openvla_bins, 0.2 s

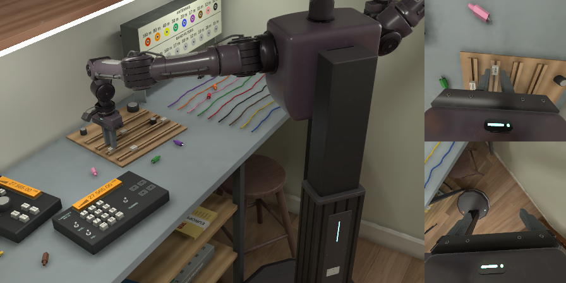R 604 -393 1929, 3 85 53, 95 -19 25, 110. L -358 4 1864, 3 85 53, -76 -33 56, 23. Base. Camera 1038, -3 -85 -53

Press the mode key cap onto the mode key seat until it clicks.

128 128 128 128 128 128 255 129 135 133 128 128 128 53 128 128 128
